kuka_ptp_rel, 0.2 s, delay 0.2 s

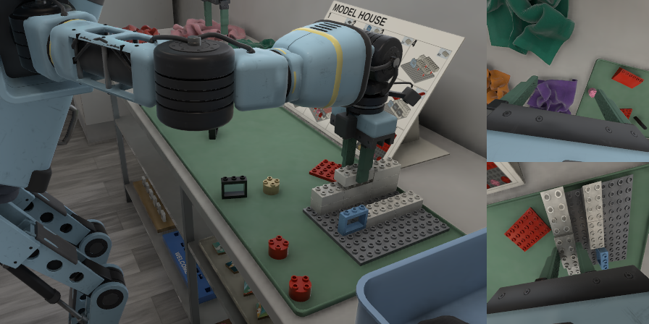R joints 117 71 -94 84 91 -87 12, 507 -517 74, 0 0 -100, 2 -100 0, 30. L joints 134 39 -104 87 103 -88 46, 564 241 162, 0 0 -100, 0 -100 0, 110. Torso joints 407. Base. Camera 21 -1059 490, 38 78 -50, 90 -44 0

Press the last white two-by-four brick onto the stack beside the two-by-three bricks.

R: PTP_REL {A1 -0.04, A2 -0.27, A3 0.05, A4 -0.24, A5 -0.05, A6 -0.02, A7 0.11}
R: GRIP(0.3)
L: PTP_REL {A1 -0.04, A2 -0.02, A3 0.00, A4 -0.11, A5 0.00, A6 0.00, A7 -0.08}
